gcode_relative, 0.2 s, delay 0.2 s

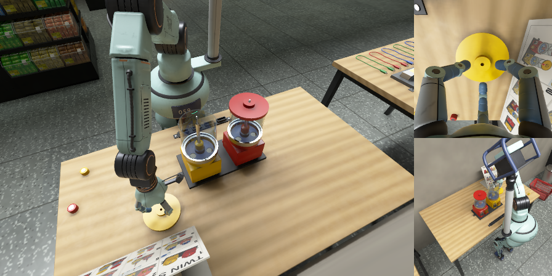R 474 -245 66, 0 1 -100, 86 -51 -1, 52, tips 0 -34 146, 29 17 146, -30 17 146. Base. Camera 793 -185 718, -61 24 -76, 39 92 -3

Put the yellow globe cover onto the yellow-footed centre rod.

G91 G1 X0.1 Y-0.2 Z-4.2 A-0.3 B-0.4 C0.0 S52.1
